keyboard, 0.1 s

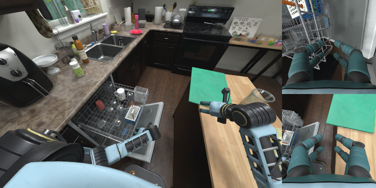R 345 427 283, 9 76 64, 99 0 -15, 30, tips 19 -23 131, 19 23 131, -19 23 131, -19 -23 131. L -21 751 252, -41 88 24, 76 48 -44, 24, tips 19 20 131, 19 -20 131, -19 -20 131, -19 20 131. Base. Head 20 49. Camera 863, 0 75 66, 100 0 0

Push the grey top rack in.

L> a3 w1 x1 thumb 0 -3 0 index 0 2 0 middle 0 3 0 ring 0 -3 0
